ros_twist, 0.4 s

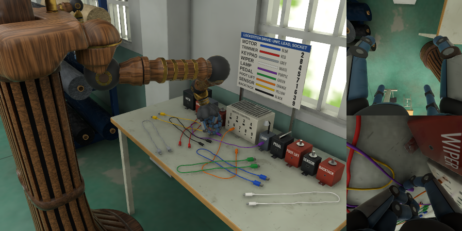R 731 -205 804, 10 -42 -90, -2 -91 42, 0, tips 0 33 125, 10 1 165, 0 -29 67, -9 1 164. L 400 650 1162, 0 0 -100, 67 -74 0, 195, tips 0 110 179, 110 0 179, 0 -110 179, -110 0 179. Base. Camera -351 -1149 1640, 57 69 -45, 77 -64 -2

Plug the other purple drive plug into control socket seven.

right_twist: {linear: {x: -0.001, y: 0.000, z: 0.011}, angular: {x: 0.00, y: 0.00, z: 0.00}}
right_gripper: {position: 0.000}
right_thumb: {thumb_x: 0.000, thumb_y: -0.001, thumb_z: -0.002}
right_index: {index_x: -0.005, index_y: -0.001, index_z: -0.008}
right_middle: {middle_x: 0.000, middle_y: 0.000, middle_z: 0.000}
right_ring: {ring_x: 0.008, ring_y: -0.003, ring_z: -0.012}
left_twist: {linear: {x: 0.000, y: 0.000, z: 0.000}, angular: {x: 0.00, y: 0.00, z: 0.00}}
left_gripper: {position: 0.195}
left_thumb: {thumb_x: 0.000, thumb_y: 0.000, thumb_z: 0.000}
left_index: {index_x: 0.000, index_y: 0.000, index_z: 0.000}
left_middle: {middle_x: 0.000, middle_y: 0.000, middle_z: 0.000}
left_ring: {ring_x: 0.000, ring_y: 0.000, ring_z: 0.000}
cmd_vel: {linear: {x: 0.000, y: 0.000}, angular: {z: 0.000}}
